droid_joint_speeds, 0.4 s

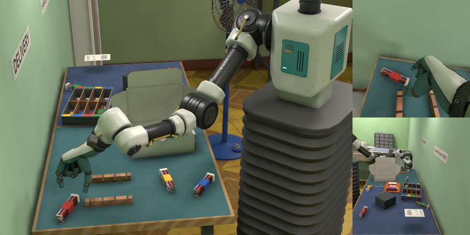R joints 50 5 54 -27 -72 72, 686 -357 55, 25 7 -97, 38 -92 3, 38, tips 15 10 124, 15 83 125, 6 43 74, -10 40 66, -21 39 59. Torso joints 299. Base. Camera 1441 614 881, -70 -55 -46, -62 79 -1

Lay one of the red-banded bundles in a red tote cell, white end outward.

[-0.02, 0.00, -0.02, 0.00, 0.03, 0.02, 0.67, 0.000, 0.011, 0.000, 0.000, -0.013, 0.000, 0.000, 0.000, 0.000, 0.000, 0.000, 0.000, 0.000, 0.000, 0.000, 0.000, 0.000, 0.000, 0.000]
